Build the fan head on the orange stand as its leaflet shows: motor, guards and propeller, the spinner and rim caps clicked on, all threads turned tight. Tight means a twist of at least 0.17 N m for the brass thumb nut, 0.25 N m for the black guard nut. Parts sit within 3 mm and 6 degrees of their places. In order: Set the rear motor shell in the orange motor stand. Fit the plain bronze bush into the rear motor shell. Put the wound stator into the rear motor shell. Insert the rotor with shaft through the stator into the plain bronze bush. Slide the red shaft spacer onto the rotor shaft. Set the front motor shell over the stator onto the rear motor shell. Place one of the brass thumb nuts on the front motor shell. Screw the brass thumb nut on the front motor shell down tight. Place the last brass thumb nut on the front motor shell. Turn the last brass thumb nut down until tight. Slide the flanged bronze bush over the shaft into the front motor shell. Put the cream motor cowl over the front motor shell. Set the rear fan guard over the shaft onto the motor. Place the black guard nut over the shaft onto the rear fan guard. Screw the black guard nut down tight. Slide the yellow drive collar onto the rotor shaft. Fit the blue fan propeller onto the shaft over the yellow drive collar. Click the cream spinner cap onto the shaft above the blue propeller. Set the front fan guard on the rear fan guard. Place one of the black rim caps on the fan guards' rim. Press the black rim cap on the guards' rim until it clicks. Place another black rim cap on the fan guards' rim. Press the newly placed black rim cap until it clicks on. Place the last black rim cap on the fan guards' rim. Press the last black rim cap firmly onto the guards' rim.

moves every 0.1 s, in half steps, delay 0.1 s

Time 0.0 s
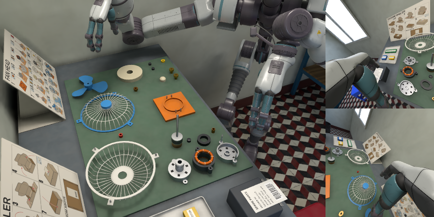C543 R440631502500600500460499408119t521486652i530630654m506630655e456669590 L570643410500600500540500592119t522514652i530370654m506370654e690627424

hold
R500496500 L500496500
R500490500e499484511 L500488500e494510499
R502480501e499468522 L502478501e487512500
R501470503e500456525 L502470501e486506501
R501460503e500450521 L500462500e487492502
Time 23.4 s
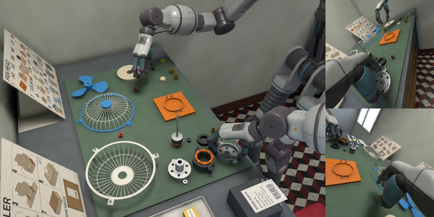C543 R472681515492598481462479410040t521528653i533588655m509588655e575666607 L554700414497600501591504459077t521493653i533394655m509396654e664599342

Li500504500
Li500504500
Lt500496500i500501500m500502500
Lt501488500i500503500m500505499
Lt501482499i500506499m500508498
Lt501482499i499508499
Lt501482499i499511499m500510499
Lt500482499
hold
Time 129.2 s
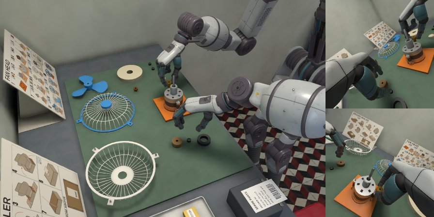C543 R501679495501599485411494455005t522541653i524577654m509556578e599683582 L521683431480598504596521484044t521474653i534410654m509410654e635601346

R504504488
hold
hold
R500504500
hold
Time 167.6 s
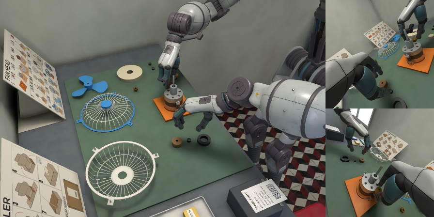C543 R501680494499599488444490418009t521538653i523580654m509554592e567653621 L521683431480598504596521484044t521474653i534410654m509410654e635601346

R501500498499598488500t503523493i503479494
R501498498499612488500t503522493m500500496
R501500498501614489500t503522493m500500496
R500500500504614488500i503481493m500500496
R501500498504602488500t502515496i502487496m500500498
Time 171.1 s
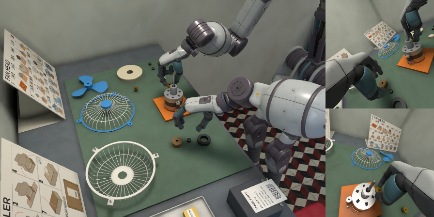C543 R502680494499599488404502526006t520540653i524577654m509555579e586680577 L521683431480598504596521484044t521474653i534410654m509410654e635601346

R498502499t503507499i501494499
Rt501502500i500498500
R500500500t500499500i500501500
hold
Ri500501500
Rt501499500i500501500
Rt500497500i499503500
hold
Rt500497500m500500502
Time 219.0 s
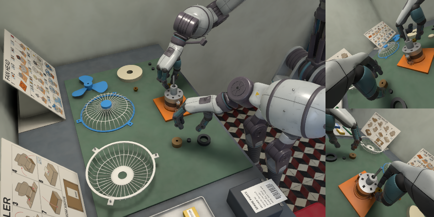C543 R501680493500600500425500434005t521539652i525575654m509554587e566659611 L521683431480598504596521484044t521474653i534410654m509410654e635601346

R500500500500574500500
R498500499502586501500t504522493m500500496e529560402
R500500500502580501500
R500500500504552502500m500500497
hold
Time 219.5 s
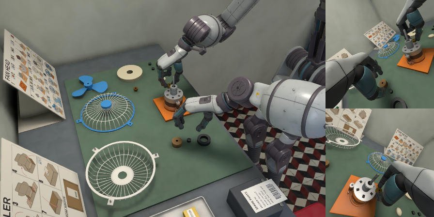C543 R501680493500600498401500488005t519539652i524575654m509555582e574671593 L521682431479598504596521484044t521474653i534410654m509410654e635601346

R500500500m500501498
hold
Rt504516496i502485495
R500500500500504500500t501505499i501495499m500499500
R500500500500502500500t500499500i500501500m500499501
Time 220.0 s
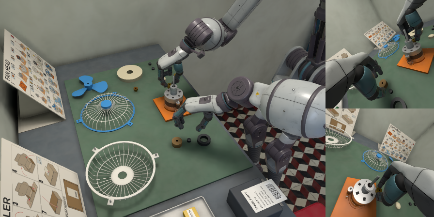C543 R501680493500600500400500497006t519539652i524575654m509556579e574673589 L521683431480598504596521484044t521474653i534410654m509410654e635601346

R500500500500490500500
R498500499500470500500
R498502499500446500500t501500500i500501500
R499502502498426499500t500497500i499503500
R499500502498416499500e464434601
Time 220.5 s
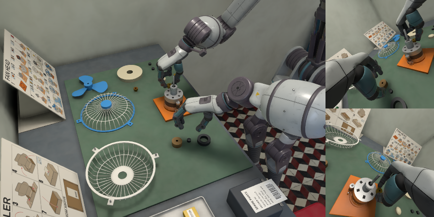C543 R501680492500600500402500479008t519537652i524577654m509555580e572670595 L521683431479598504596521484044t521474653i534410654m509410654e635601346

R499498502496422498500t503499501i500500501m500500513
R500498500496448498500t503499501i500497501
R500500500i500496500
R501500498496506498500t501508499i501493498m500500502
R501500498498528499500t502519496i503484495m500500497
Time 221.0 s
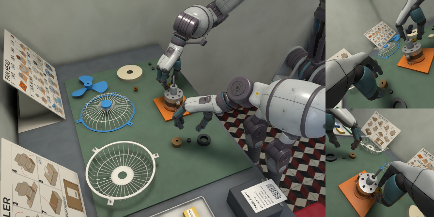C543 R501680493500600500426500433012t521534653i523578656m509554592e565658611 L520683431480598504596521484044t521474653i534410654m509410654e635601346

R501500498500554500500t502527492i504477491m500499496
R500500500500576500500t503527491i504476491m500500496
R501500498501586503500m500500496
R500498500502580501500t505518495i503484495m500500498
R500498500504554502500t504504499i501496499m500500501
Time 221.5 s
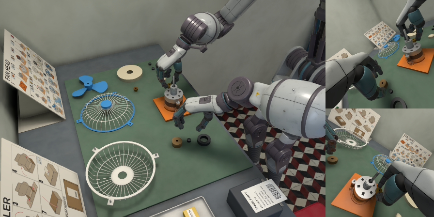C543 R501680493501600498403500475005t517539653i524574654m509554588e572669598 L521683431480598504596521484044t521474653i534410654m509410654e635601346

Rt504499501i499501500
R500498500504494502500t504498501i499502500m500500502
R500500500502470501500i499502500e486480540
R500500500500444500500t502499500
R500500500498426499500t501497500i499503500
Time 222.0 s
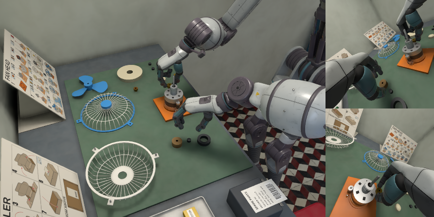C543 R501680493500600500401500489009t518536653i524577655m509554589e573672592 L521683431480598504596521484044t521474653i534410654m509410654e635601346

R499500502498418499500t501496500i500504500
R499500502498422499500t503504500i500502500m500500504
R497498501496446498500t503508498i501496499
R498498499t503518496i502485496m500500499
R501500498496506498500t500501500i500498501m500500501
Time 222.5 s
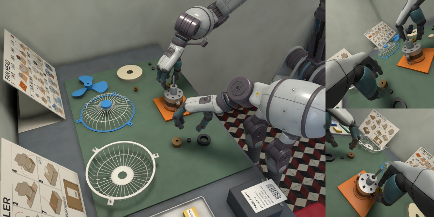C543 R501680493499600501425500434010t521536653i524580655m509554592e565658611 L521683431480598504596521484044t521474653i534410654m509410654e635601346

R501498498498530499500t500501500i500502501
R501498498500556500500t501511497i501493498m499500500
R501500498500576500500t503521493i503482493m500500496
R501500498500586500500t503526491i504477491e532560406
R501498498502580501500t504524492i503479492m500500496
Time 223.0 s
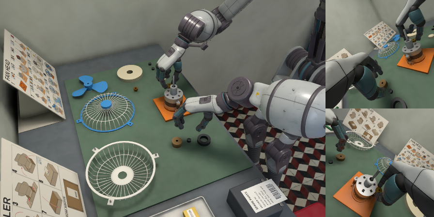C543 R501680493501600499408500461006t520539653i524576654m508554591e570666603 L521683431480598504596521484044t521474653i534410654m509410654e635601346

R501498498504550502500t506524492i503479492m500500496
R500498500504520502500m500500496
R499498502t510524493m500500496
Rt511524493m500500496
Rt508517495i502485495m500500498
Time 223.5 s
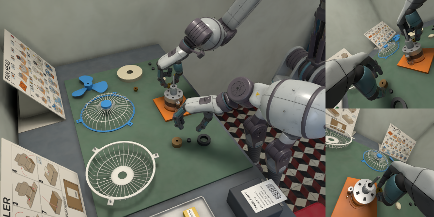C543 R501680493500600499400500497004t516540652i525575654m509554584e574672590 L521683431480598504596521484044t521474653i534410654m509410654e635601346

R499500502500504500500t502505499i501496499m500500501
Rt499500500i500501500m500500503
R500500500500490500500t499499500
R500500500500470500500i499501500
R499500502500446500500t501499500
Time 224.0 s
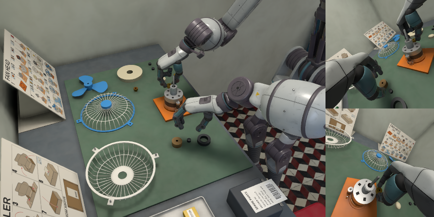C543 R501680493500600500400500496006t515539653i525577654m509554585e573672590 L521683431480598504596521484044t521474653i534410654m509410654e635601346

R499502502499426502500t501498499i500502499
R499502502497416501500t500498499
R499500502496422498500t505505500i499499500m500500508
R499498502496448498500t506516497i501488498m500500505
R500500500496476498500t507524494i503479494m500501499
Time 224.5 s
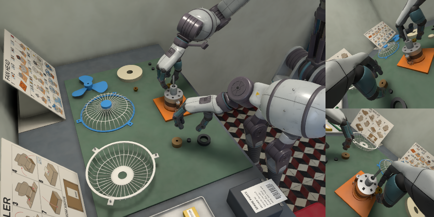C543 R501680493499600501420500440009t517537652i524579653m509554587e566660609 L521683431479598504596521484044t521474653i534410654m509410654e635601346

R501500498496506498500t504525492i503479493m500500496
R501500498498530499500m500500496e513522480
R501502498500556500500i503480493m500500496
R501502498500574500500t506524492
R501502498502586501500m500500496
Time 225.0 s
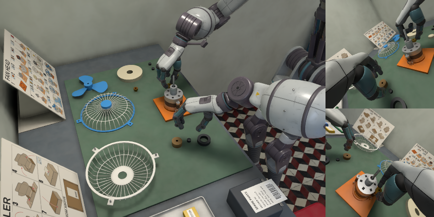C543 R501680493500600499415500448004t517540652i524575654m509554585e567662608 L521683431480598504596521484044t521474653i534410654m509410654e635601346

R500502500502582501500t506517495i502486495m500500498
R501502498504554502500t502505499i500496499m500500501
Rt501499500i499500500
R500502500502494501500i499501500m500500502
R499502502500472500500t503499500
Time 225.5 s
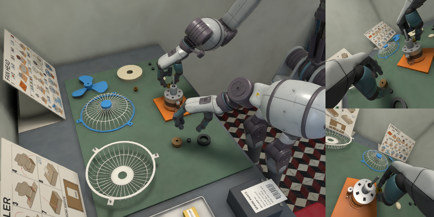C543 R501680493500600499400500498006t514539652i524577654m509554583e574673590 L521683431480598504596521484044t521474653i534410654m509410654e635601346

R499502502500446500500i500501500e478462572
R500500500500426500500t502498500i500502500
R500500500500416500500t502498500i500502500
R497498501498422499500t505499501i499501501m500500509
R497498501496448498500t505499501i500498501
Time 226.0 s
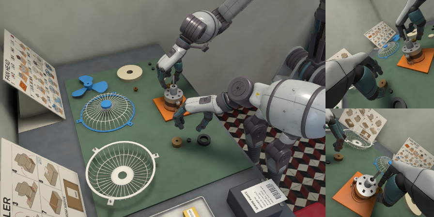C543 R501680493499600501413500451010t517536652i524579654m509554584e567663606 L521683431479598504596521484044t521474653i534410654m509410654e635601346

Rt503499501
R500500500496506498500t501501500i500499500
R502500501498528499500t501512498i502489497m500500498
R503500499500554500500t502522494i503480493m500499496
R501500498500576500500t503526492i504476491
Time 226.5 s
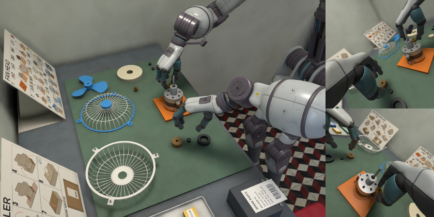C543 R501680493500600500421500439008t521537653i524577655m509554592e566659610 L521683431480598504596521484044t521474653i534410654m509410654e635601346

R501500498502586501500m500500496
R501498498502580501500m500500496
R500498500504550502500t509525492m500500496
R500500500504520502500t511524492i503480492m500500496
Rt513522493i503482493m500500496
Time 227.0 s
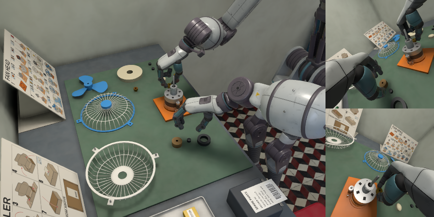C543 R501680493501600498400500495004t514540652i525574654m509554586e574673591 L521683431480598504596521484044t521474653i534410654m509410654e635601346

Rt513521494i502483494m500500496
Rt513520494m500500497
Rt512519495i501485495m500501498
R500500500500504500500t506509498i501492498m500501500
R500500500500506500500t499500500i501500500m500500502
